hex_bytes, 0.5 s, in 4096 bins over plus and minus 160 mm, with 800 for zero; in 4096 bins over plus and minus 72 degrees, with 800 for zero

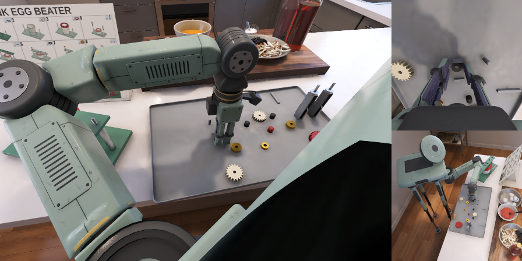R 74 400 317, 0 100 0, -15 0 99, 34. Base. Head -40 50. Camera 423, 0 77 64, 100 0 0

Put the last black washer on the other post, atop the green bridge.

800800800800800800CB6800800800800800
